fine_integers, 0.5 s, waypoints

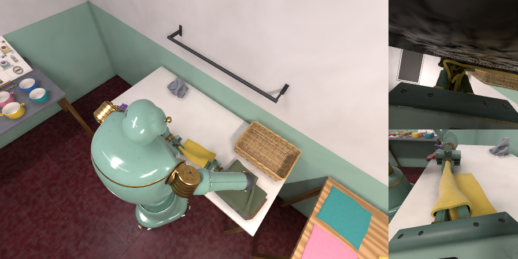R 325 -162 50, 1 93 -37, 97 9 24, 19. L 301 -6 25, -1 -94 -35, 100 0 0, 22. Base. Camera -129 -369 1288, 43 29 -86, 64 -77 6
32493,-16203,5014,-13204,-17039,-11580,1921,30101,-646,2529,14695,14681,-10244,2152,0,0,0

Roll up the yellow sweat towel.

32372,-16221,4157,-13206,-17037,-11580,1620,30253,302,2550,14657,14628,-10298,1425,29,5,1
